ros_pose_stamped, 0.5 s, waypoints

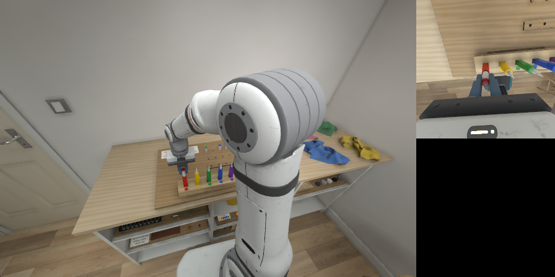R 430 160 172, 1 0 -100, 3 -100 0, 15. Base. Camera 6 132 679, 77 -16 -61, -20 -98 0
pose: {position: {x: 0.4300, y: 0.1602, z: 0.1718}, orientation: {x: -1.000, y: -0.014, z: -0.007, w: 0.002}}
gripper: {position: 0.0154}
base: {forward: 0.0000, left: 0.0000, turn_left: 0.000}

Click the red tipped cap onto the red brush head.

pose: {position: {x: 0.4299, y: 0.1599, z: 0.1689}, orientation: {x: -1.000, y: -0.014, z: -0.003, w: 0.001}}
gripper: {position: 0.0000}
base: {forward: 0.0001, left: 0.0000, turn_left: 0.000}
